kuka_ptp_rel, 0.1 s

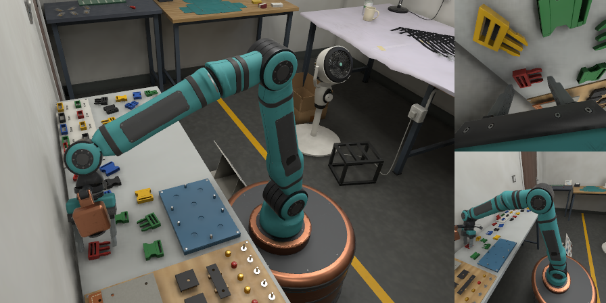R joints 19 10 100 32 66 -88, 763 -132 879, 28 42 -87, -84 55 0, 68. Base. Camera 1007 482 1632, -61 -51 -60, -66 75 4

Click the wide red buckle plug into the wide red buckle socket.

PTP_REL {A1 0.04, A2 0.08, A3 0.00, A4 0.02, A5 -0.04, A6 -0.08}
